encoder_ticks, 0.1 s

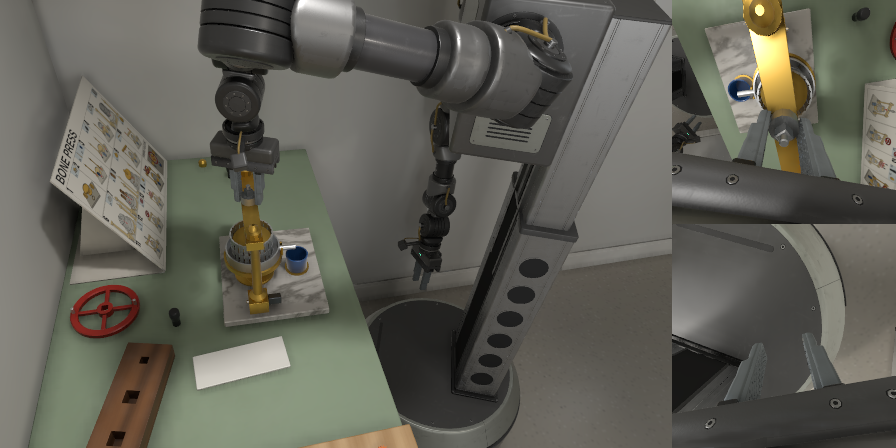R joints 5 7 -116 25 6 -5 -94, 83 -173 397, 3 24 -97, 47 -86 -19, 40. L joints 111 30 -127 114 -60 6 -100, 480 243 987, 0 0 -100, 100 1 0, 29. Torso joints 798. Base. Camera 219 936 1572, 10 -74 -66, -98 -18 6
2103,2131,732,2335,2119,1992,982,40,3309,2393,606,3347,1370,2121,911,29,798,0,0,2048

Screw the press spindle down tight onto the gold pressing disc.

2102,2131,732,2335,2119,1992,982,40,3312,2391,599,3347,1376,2122,769,0,798,0,0,2048
